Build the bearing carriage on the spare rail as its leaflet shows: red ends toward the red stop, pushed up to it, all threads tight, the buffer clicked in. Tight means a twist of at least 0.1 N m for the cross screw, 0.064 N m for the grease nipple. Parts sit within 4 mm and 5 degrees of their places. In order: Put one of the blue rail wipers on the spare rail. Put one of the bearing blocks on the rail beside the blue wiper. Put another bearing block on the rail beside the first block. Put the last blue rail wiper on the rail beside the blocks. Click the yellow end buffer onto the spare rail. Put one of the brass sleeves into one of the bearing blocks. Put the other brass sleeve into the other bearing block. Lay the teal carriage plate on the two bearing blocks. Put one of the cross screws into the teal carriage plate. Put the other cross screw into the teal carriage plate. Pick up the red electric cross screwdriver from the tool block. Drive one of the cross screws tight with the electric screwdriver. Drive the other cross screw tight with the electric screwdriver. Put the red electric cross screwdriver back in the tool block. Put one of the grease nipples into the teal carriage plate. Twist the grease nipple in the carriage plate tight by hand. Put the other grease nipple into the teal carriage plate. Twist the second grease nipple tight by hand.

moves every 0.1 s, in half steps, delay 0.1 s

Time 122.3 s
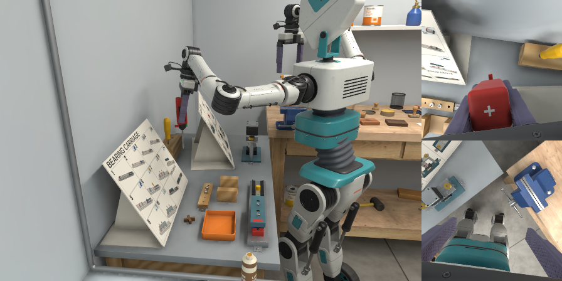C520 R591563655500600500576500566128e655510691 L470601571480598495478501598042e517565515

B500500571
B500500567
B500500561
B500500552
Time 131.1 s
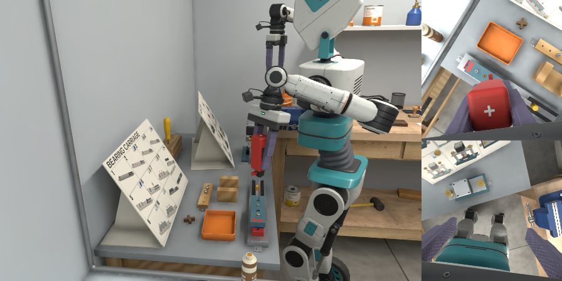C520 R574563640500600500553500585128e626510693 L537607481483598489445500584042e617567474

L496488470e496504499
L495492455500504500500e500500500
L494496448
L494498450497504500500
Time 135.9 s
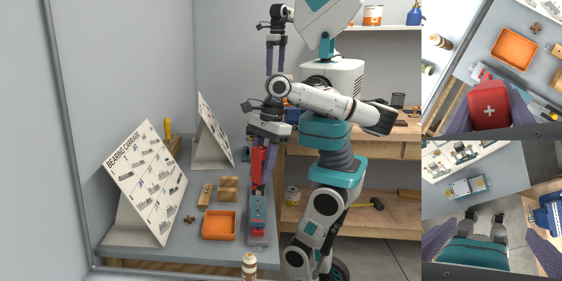C520 R575563640500600500553500585128e626510693 L535611467484598489448501585042e617569474

hold
hold
hold
hold
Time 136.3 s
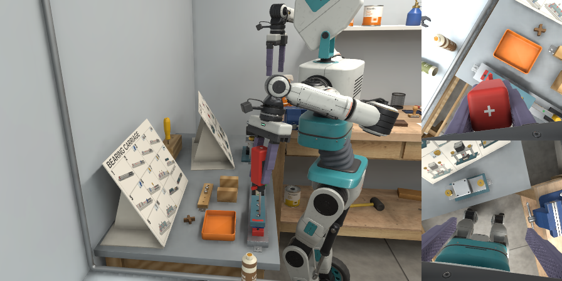C520 R574563640500600500553500585128e626510693 L535611465482598487446502584042e618569474

hold
hold
hold
L501502507506502497500
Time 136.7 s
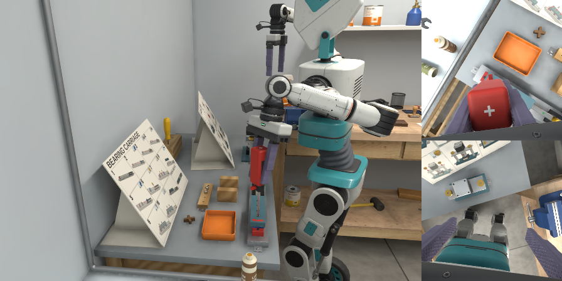C520 R574563640500600500553500585128e626510693 L534611465482597486447502585042e618570474

L501494504507498499500
L500482503507498499500
L501472504
L501478501
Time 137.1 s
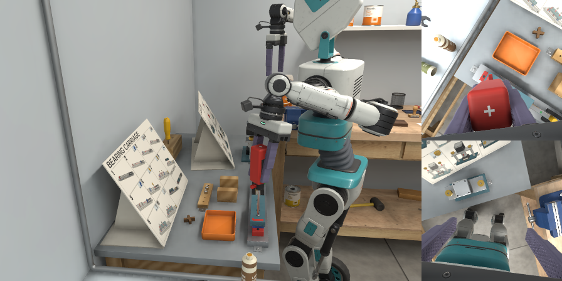C520 R574563640500600500553500585128e626510693 L534608466483598489446499584042e617568474

L500492500
hold
hold
L500488500
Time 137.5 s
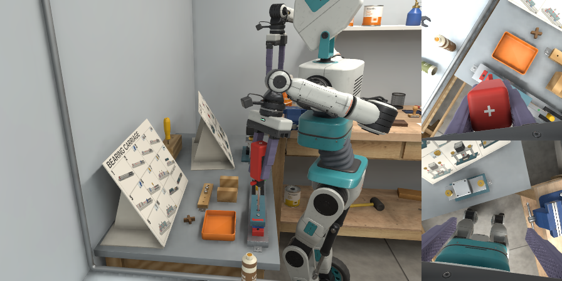C520 R574563640500600500553500585128e626510693 L534607466483598489446499584042e616568474

L500480500e492500497
L501486501
hold
L500498500
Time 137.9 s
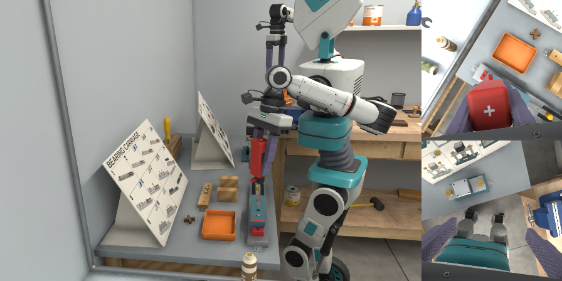C520 R574563640500600500553500585128e626510693 L534605466483598489445499584042e616568474

hold
B500500499
B500500492
B500500479
L500498503 B500500465
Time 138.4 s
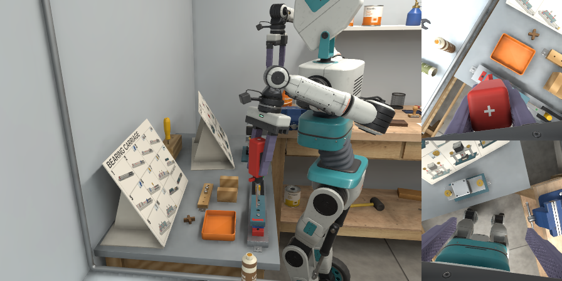C520 R576563641500600500556500583128e629510693 L531605469482598490448499585042e612568474

B500500452
R501500501 L500498503 B500500441
L499498501 B500500434
R501500501 L499496501 B500500430
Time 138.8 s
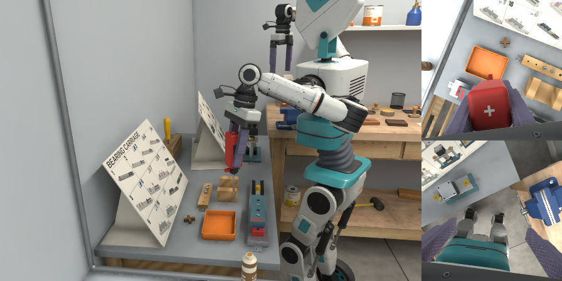C520 R585563651500600500569500572128e646510692 L511605489481598493464500593042e592568480

B500500429
R501500501 B500500431
B500500437
B500500446
